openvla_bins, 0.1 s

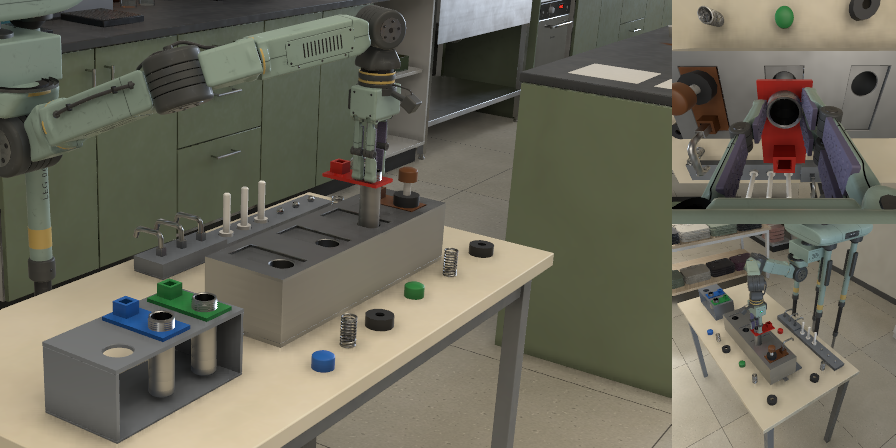R 63 -99 1967, -4 95 32, -56 24 -79, 35. Base. Camera 753, 5 -95 -32

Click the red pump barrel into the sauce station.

127 137 131 128 128 128 1 128 128 128
